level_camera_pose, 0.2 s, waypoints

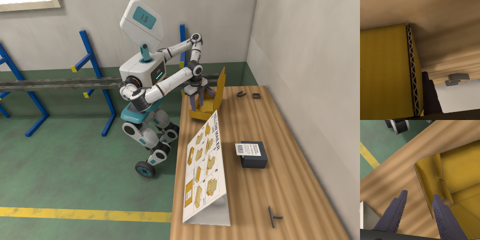R 58 656 876, 5 99 13, 76 -12 64, 51. L 229 791 1155, 78 54 -31, 37 0 93, 9. Base. Camera 820, -4 65 76, 100 7 0
R514664469505599513576488564051 L557698539578554469537500593009 B500500500

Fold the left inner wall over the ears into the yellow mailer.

R517667463504599511555488583051 L558699539579553469536500593008
